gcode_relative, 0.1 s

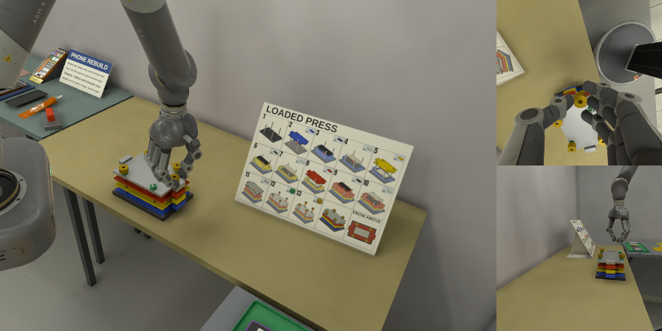R 437 181 162, -2 0 -100, -98 -20 2, 23, tips 0 -22 176, 30 14 177, 0 24 179, -30 15 177. Base. Camera 231 -630 794, 37 72 -58, 91 -41 7

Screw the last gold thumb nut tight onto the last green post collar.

G91 G1 X-9.3 Y10.6 Z2.9 A0.2 B0.0 C3.7 S7.7
